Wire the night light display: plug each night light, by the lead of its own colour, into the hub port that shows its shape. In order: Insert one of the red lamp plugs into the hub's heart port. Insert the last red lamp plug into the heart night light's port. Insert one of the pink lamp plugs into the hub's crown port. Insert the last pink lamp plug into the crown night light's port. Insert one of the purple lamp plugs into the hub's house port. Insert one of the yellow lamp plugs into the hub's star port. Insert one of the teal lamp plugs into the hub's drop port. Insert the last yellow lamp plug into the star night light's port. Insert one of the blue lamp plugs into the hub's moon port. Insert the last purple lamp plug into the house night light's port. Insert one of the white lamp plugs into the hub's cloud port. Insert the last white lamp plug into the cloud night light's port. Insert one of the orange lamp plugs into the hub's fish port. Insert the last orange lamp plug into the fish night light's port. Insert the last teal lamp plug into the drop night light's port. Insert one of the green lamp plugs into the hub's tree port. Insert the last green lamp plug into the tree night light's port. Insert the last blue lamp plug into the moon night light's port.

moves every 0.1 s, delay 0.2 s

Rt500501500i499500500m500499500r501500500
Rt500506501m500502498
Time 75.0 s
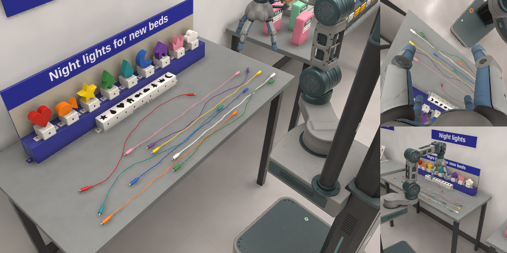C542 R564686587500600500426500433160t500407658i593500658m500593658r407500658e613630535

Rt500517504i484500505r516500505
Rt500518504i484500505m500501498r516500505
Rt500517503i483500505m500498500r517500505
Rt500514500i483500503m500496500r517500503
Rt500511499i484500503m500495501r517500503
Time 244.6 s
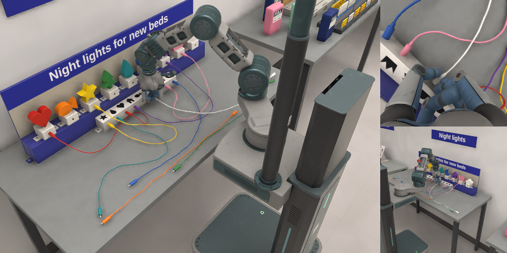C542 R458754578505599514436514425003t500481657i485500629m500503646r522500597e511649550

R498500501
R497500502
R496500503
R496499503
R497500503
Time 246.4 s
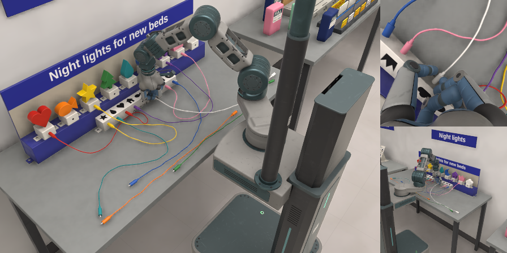C542 R457754579504599514436513425013t500468655i484500628m500499645r522500596e511650550

hold
R501500501
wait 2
R501495498
R502489495
R503478491501502500500
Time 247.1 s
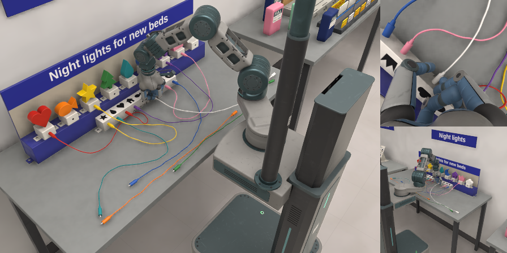C542 R457754579504599514436513425019t500461657i484500628m500499645r522500596e511650550

R506469489502506499500
R511460494503510499500
R518458503503513499500
R530468512503515498500
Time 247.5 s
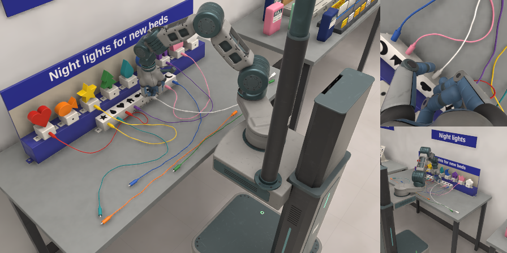C542 R458745576505599515432515428019t500461657i484500628m500499644r522500596e515645547

R540482518504515498500
R545494521504515498500
R547501522504515497500
R547506522503515497500
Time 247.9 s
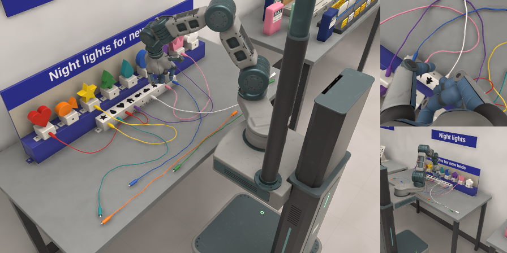C542 R471732579510598519419519444019t500461657i484500628m500499644r522500596e525638546

R547507522503515497500
R548508522503515497500e521500508
R547508522503515497500
R547508522503515497500
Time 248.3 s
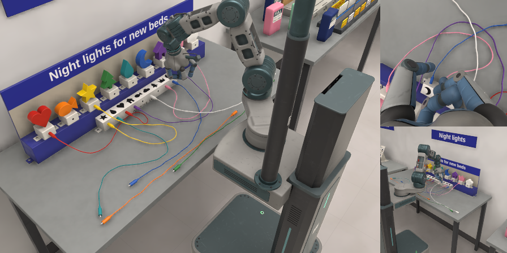C542 R492733588518596520410524464019t500461657i484500628m500499644r522500596e535636548

R546508521503515497500
R547508522503515497500
R548507522502515496500
R547507522502515496500
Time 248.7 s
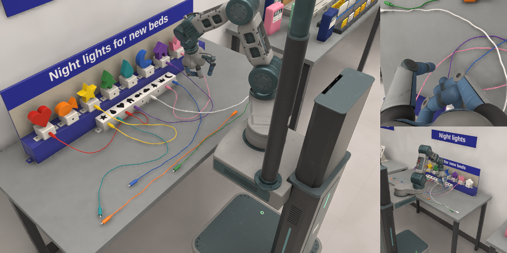C542 R512737597526594519405529487019t500461657i484500628m500499644r522500596e543636551

R547508522502514496500
R547508522502514496500
R547508523502515496500
R547508523502515496500
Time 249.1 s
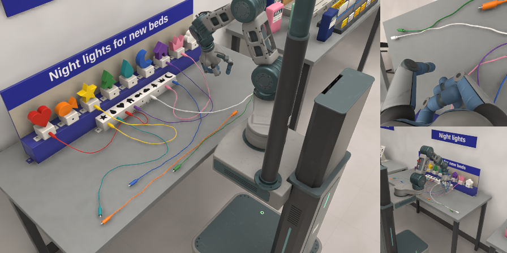C542 R533740606535592515406534509019t500461657i484500628m500499644r522500596e548637556

R548508522501514496500
R548508522501514496500e512512521
R547508523501514496500
R548507522501514496500
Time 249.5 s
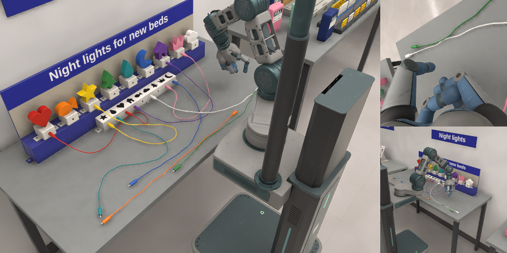C542 R555744615543590508413539529019t500461657i484500628m500499644r522500596e552640564

R547507522501514496500
R543507520501513496500
R539507518500512496500
R532505515500509497500
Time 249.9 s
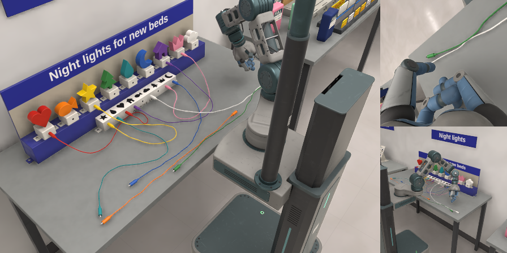C542 R576747624549587498423544547019t500461657i484500628m500499644r522500596e558646574

R524504511500507498500
R516502507501504498500
R509501505
R504500502500500499500
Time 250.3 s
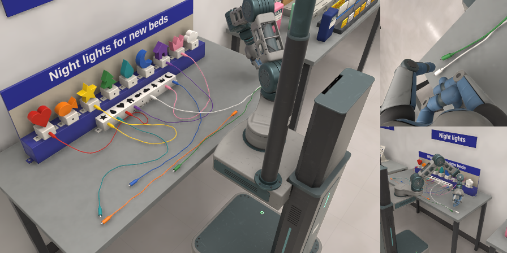C542 R590749630551585490433547558019t500461657i484500628m500499644r522500596e562652583

hold
hold
hold
hold
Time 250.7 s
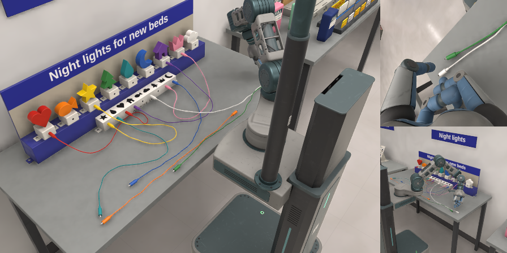C542 R593750631552585489435548559019t500461657i484500628m500499644r522500596e562653585

R501504501
R502509502
R503515503501499501500
R503520503
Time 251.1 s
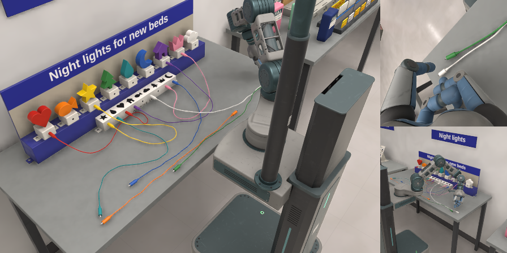C542 R593750631552585490434548559019t500461657i484500628m500499644r522500596e562653585

R503520502501499500500
R501517502
R500512500
R500507500
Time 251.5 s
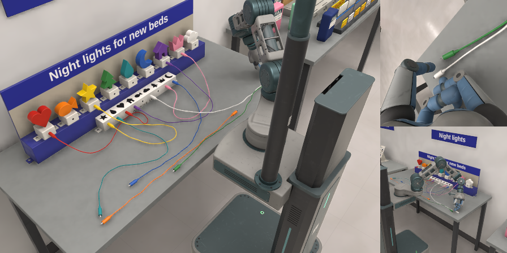C542 R594758632552585491434547558019t500461657i484500628m500499644r522500596e563657588

hold
hold
hold
R501500501
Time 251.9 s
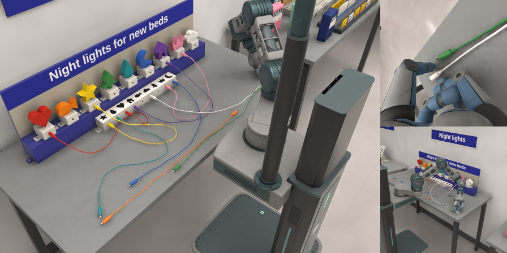C542 R594761633552585491434547558019t500461657i484500627m500499644r522500596e563659589

R502500502
hold
hold
hold
Rt500512501
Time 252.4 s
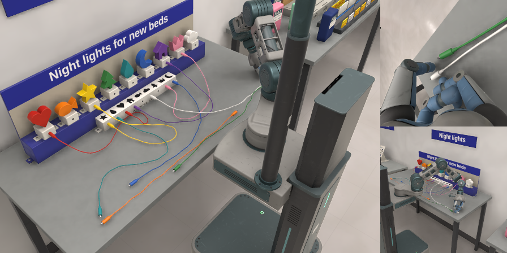C542 R595761633552585491434547558019t500461657i484500627m500499644r522500596e563659589

hold
Rt500513500
Rt500510499
Rt500508499
Rt500511498
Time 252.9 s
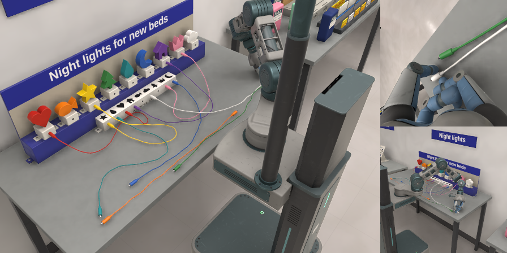C542 R595761633552585491434547558008t500472658i484500627m500499644r522500596e563659589

Rt500513497
Rt500515495
Rt500516493
R499503501500499501500t500516491
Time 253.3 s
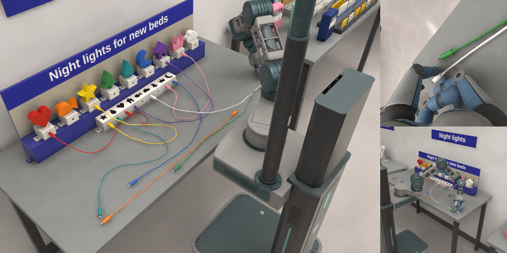C542 R595761633553585491434547558004t500476659i484500628m500499644r522500596e563659589

Rt500514492
Rt500512492m500491493
Rt500511492
R499499501m500490492
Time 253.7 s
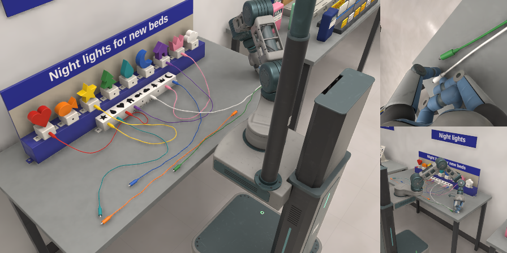C542 R595761633553585491434547558003t500478658i484500628m500500645r522500596e563659589

R500493501
R498485500501498501500t500511496
R492477500501493501500t500512497e504485483
R483474501502487502500t500512499e502482479
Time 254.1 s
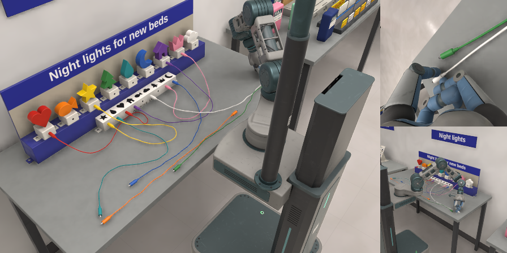C542 R595760633552585491433547558003t500478656i484500628m500500645r522500596e563658588

R475476502502484503500e498479477
R468480503501482504500
R465484504501481504500
R465487504501482504500
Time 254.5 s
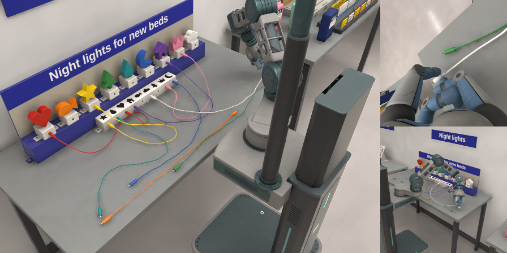C542 R588750634550587502423543547003t500479659i484500628m500501645r522500596e563650580

R464489504501482504500
R464491504501481504500
R464491504500481504500
R464490504500482504500
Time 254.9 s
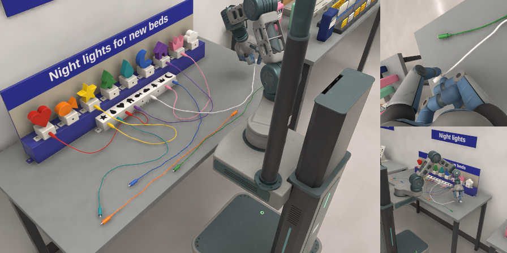C542 R573744636542589517411538524003t500479659i484500628m500501645r522500596e561644572

R464490505500481505500
R465491505499481505500
R466491505499482504500
R465491505499482504500
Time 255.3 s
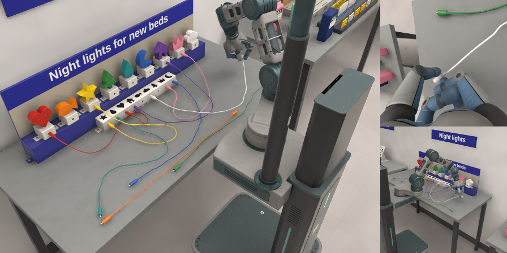C542 R557740639530591528405532498003t500479659i484500628m500501645r522500596e560641568

R465490505499481504500
R466490505499481504500
R466492506498481504500
R465493507498481504500
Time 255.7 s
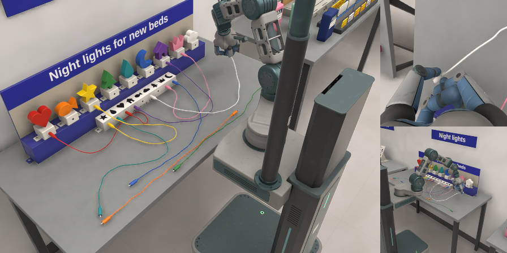C542 R541736642517593533408527471003t500479659i484500628m500501645r522500596e559640566

R466495509498482504500
R467496510498482504500
R470499511497483503500
R474502513498487503500
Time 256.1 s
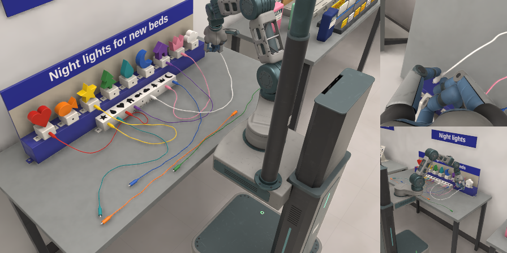C542 R526733645502594533418521446003t500479659i484500628m500501645r522500596e557641568

R478506514499492502500
R483506512500496501500
R488505508
R494503504
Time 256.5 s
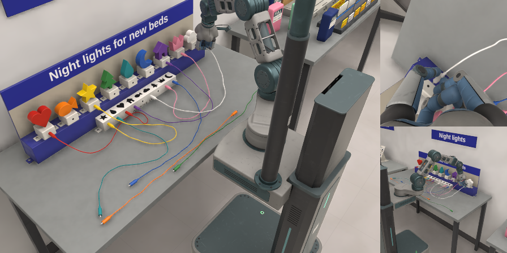C542 R515734651493595529430516430003t500479659i484500628m500501645r522500596e552645574

R498501502
R500500501
hold
hold
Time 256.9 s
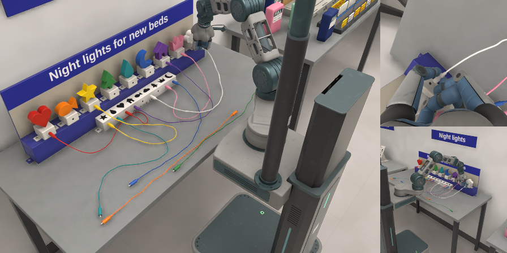C542 R511735653492595529431516429003t500479659i484500628m500501645r522500596e550647576

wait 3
R499499502
R497499505499499499500
R496500505
R496500504
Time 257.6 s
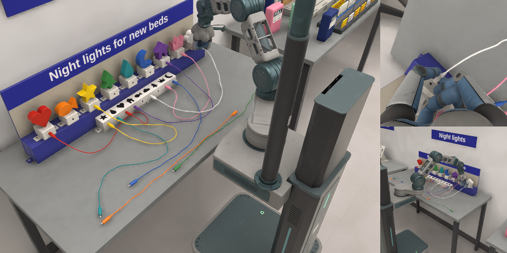C542 R511735654492595529431516430003t500479659i484500628m500501645r522500596e550647576

R496499502e499505502
R497499503
R496500503
R496500503
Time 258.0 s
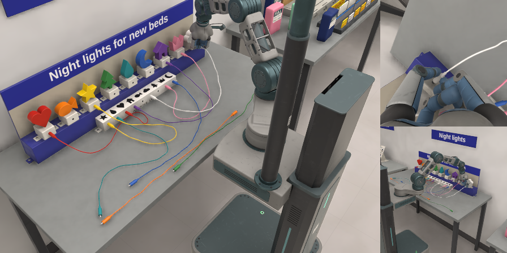C542 R509735655493596528431516429003t500479659i484500628m500501645r522500596e548649578

hold
hold
hold
R496500502
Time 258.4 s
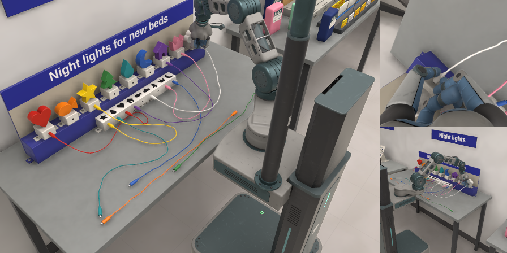C542 R509735656493596528431516429003t500479659i484500628m500501645r522500596e548650579

R495500502
R494499503
R493499503
hold
R495500503
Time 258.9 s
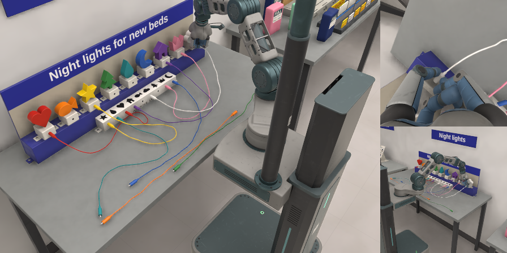C542 R509735657493596528431516429003t500479659i484500628m500501645r522500596e547651579

R495500502
hold
hold
hold
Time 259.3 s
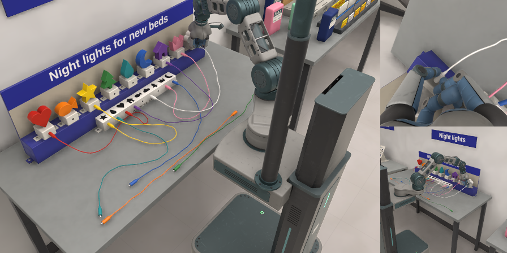C542 R508735657493596528431516429002t500479659i484500628m500500645r522500596e547651580

R497500500
R499499499
hold
R499500499
hold
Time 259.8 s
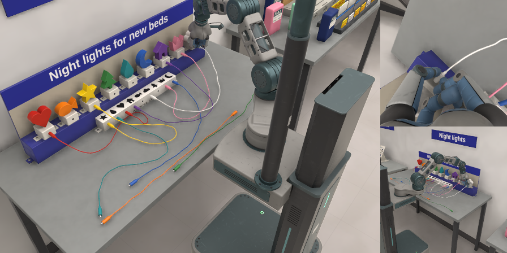C542 R508735657493596528431516429003t500479659i484500628m500500645r522500596e547651579

hold
Rt500488500m500491495
Rt500491498m500489492
Rt500491497
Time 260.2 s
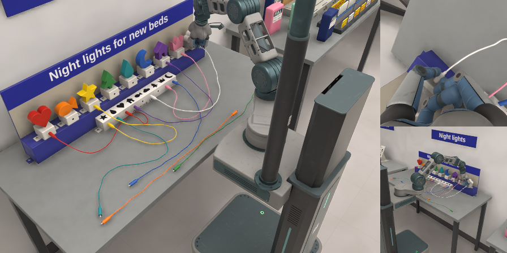C542 R508735657493596529431516429003t500479659i484500628m500500645r522500596e547650579

Rt500491497
Rt500488500
R501500500t500491501
Rt500496501
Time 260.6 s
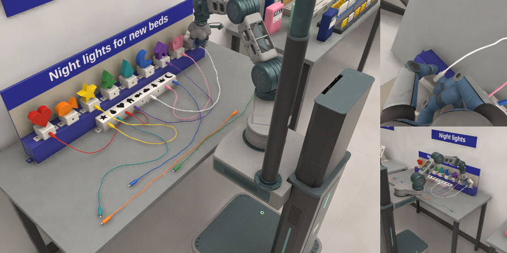C542 R508735657493596528432516429013t500467656i484500627m500498644r522500596e547650579

hold
Rt500501500
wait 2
R501496496
R503491491500501500500
R506486482501504499500
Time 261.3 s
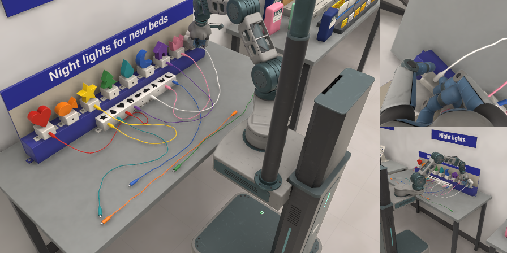C542 R508735657493596528432516429018t500461657i484500627m500498644r522500596e547650579

R508485474501508498500
R510489466501513497500
R512496462501517497500
R512502460501519496500
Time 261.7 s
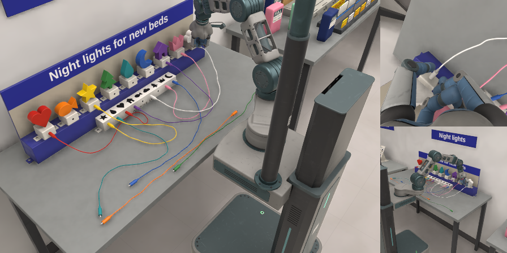C542 R510730650496595530428518433018t500461657i484500627m500498644r522500596e549645572

R511506460501519495500
R510509461501519495500
R511510461500519495500
R512510461500520495500
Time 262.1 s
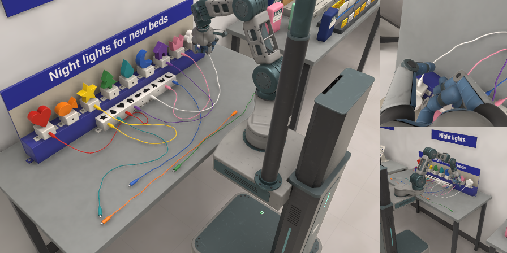C542 R515730633508595531414523455018t500461657i484500627m500498644r522500596e550639562

R512510461500520495500
R511511461499519496500
R511511462498519496500
R512511463498519495500e496502494
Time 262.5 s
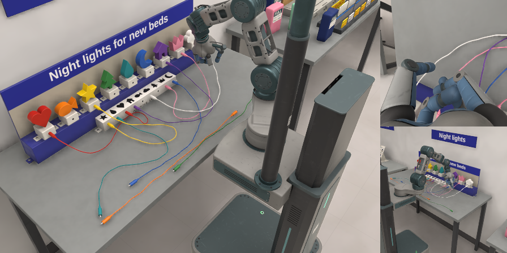C542 R520734616523593528406529481018t500461657i484500627m500498644r522500596e547636556

R512511462498519495500
R513511462498519496500
R512511462498519496500
R513511462497519496500
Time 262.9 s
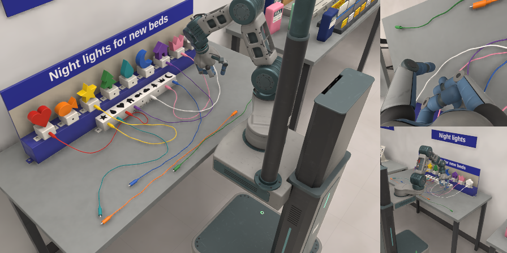C542 R525739599535592518406534508018t500461657i484500627m500498644r522500596e546637552

R513510463497519496500
R514510463497519497500
R513511463496519497500
R513510465496518498500
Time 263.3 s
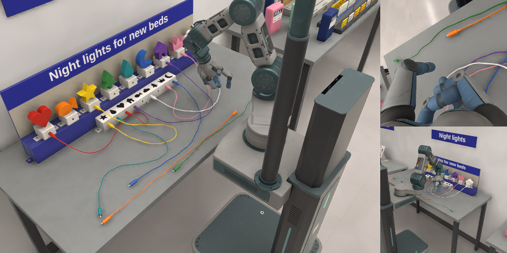C542 R531743582544590505414540532018t500461657i484500627m500498644r522500596e545636551

R512509469496517498500
R509507474497514498500
R507506480497510499500
R505504486498506500500
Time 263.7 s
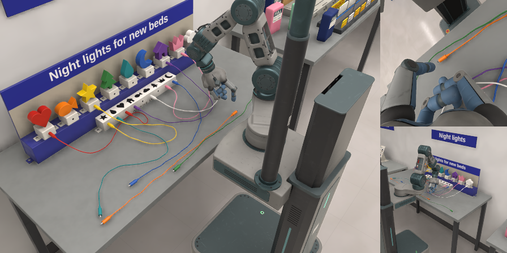C542 R536747567546588489427545552018t500461657i484500627m500498644r522500596e547636550

R503502491498504500500
R501501496499502500500
R500501499
hold
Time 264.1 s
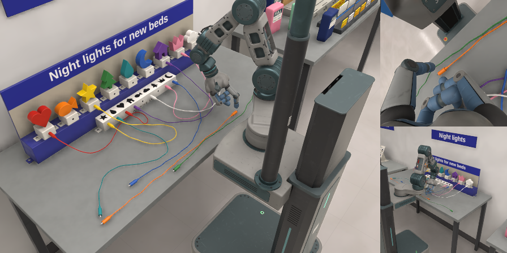C542 R538749560546587482434547558018t500461657i484500627m500498644r522500596e547636551

hold
hold
R501504501
R502508501
R503515501e496508505
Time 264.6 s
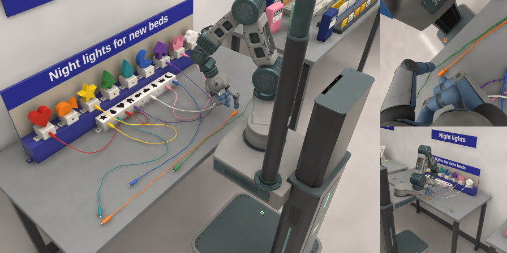C542 R538749560546587482434547559018t500461657i484500627m500498644r522500596e547636551

R503520501e491510507
R503520501499499501500
R501517501
R501512500
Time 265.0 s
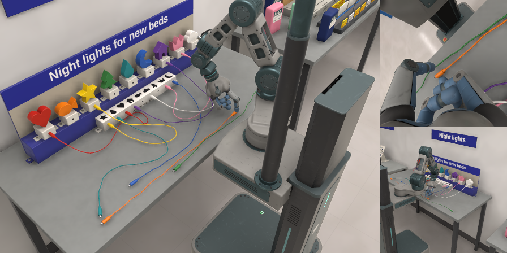C542 R540755560546587482434547559018t500461657i484500627m500498644r522500596e544639553

R500507500
R500503500
R500501500
hold
